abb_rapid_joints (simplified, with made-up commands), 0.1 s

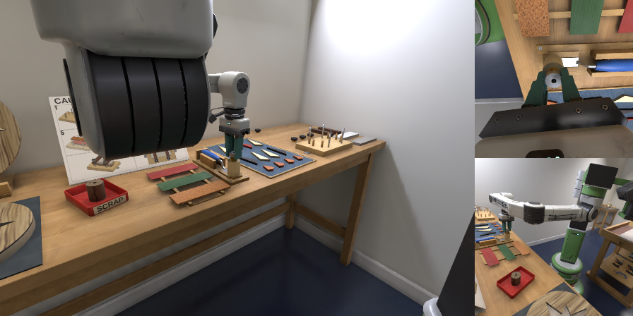R joints 41 88 91 82 -88 -89 -4, 385 -533 93, 0 0 -100, 88 -47 0, 28. Torso joints 399. Base. Camera 176 213 367, 24 -91 -35, -97 -26 2
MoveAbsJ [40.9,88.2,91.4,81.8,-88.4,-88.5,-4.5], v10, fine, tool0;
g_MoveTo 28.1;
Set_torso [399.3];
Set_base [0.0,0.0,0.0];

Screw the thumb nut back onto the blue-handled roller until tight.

MoveAbsJ [41.1,88.6,91.6,81.8,-88.8,-88.3,22.9], v20, fine, tool0;
g_MoveTo 0.1;
Set_torso [397.8];
Set_base [0.1,-0.1,0.0];
